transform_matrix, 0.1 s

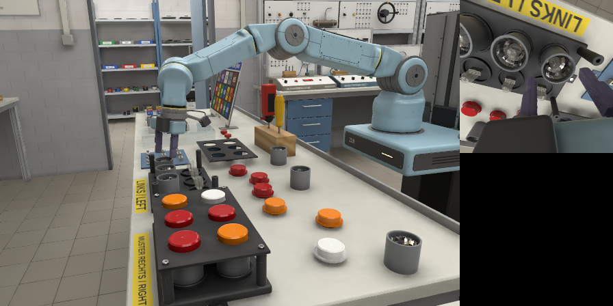R 788 74 87, 13 6 -99, 51 -86 2, 57. Base. Camera 831 952 335, -21 -94 -28, -97 23 -3
matrix: 0.847 0.515 0.129 0.788 0.512 -0.857 0.057 0.074 0.140 0.018 -0.990 0.087; gripper: 0.057
base: 0.000 0.000 0.000

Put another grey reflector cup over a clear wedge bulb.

matrix: 0.866 0.485 0.119 0.754 0.482 -0.875 0.055 0.091 0.131 0.010 -0.991 0.105
